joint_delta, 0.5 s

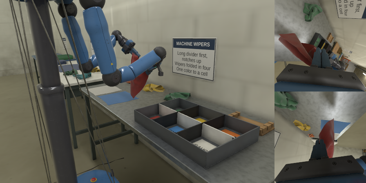R joints 0 4 109 50 -95 -85, 484 -44 249, 16 76 -63, -96 -3 -27, 2. L joints 3 6 127 44 -102 -133, 490 87 346, 36 -66 -66, 31 -58 75, 6. Torso joints 816. Base. Camera -264 -1117 512, 50 82 -29, 85 -53 -5

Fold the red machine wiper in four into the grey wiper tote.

R441501602326476593498 L502467500445545519494 B500500500
